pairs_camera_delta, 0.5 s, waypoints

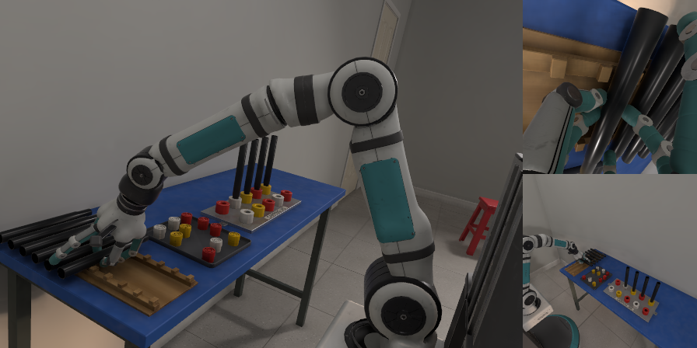R -340 175 829, -52 75 41, -32 -62 72, 66, tips 0 -18 146, 97 -32 140, 12 17 148, -50 68 147, -17 -6 147. Base. Camera 475, 17 -95 -26

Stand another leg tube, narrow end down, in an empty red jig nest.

position x=+11 y=-33 z=+1 grip=-15 thumb thumb_x=+0 thumb_y=+5 thumb_z=-2 index index_x=+0 index_y=+0 index_z=+0 middle middle_x=-9 middle_y=-14 middle_z=-8 ring ring_x=+0 ring_y=+0 ring_z=+0 little little_x=+6 little_y=+3 little_z=-3 | base forward=+0 left=+0 turn_left=+0.1
